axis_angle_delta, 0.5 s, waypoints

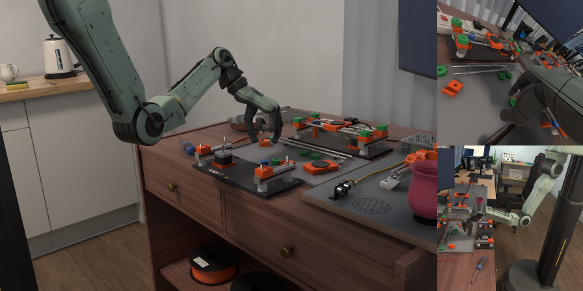R 627 97 73, -1 0 -100, 66 -75 0, 25, tips 19 26 149, 20 87 150, 8 52 90, -14 49 80. Base. Camera -92 -809 412, 50 81 -30, 84 -54 -6

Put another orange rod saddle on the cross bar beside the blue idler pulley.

position: 8.5 10.6 -1.6; rotation: 0.02 -0.05 1.00 4.8; gripper: 2.5; thumb: 0.0 0.0 0.0; index: 0.0 0.0 0.0; middle: 0.0 0.0 0.0; ring: 0.0 0.0 0.0
base: 0.0 0.0 0.0
